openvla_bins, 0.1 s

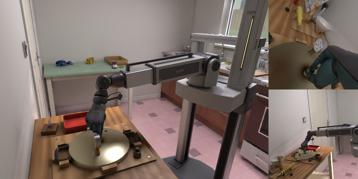R -156 199 830, -4 93 36, -15 35 -93, 0, tips 16 37 121, 16 63 122, 7 32 70, -8 29 64, -16 31 56. Base. Camera 1413, 3 -94 -35

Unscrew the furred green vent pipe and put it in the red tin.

128 128 128 129 90 114 0 128 128 128 128 128 128 128 128 128 128 128 128 128 128 128 128 128 128
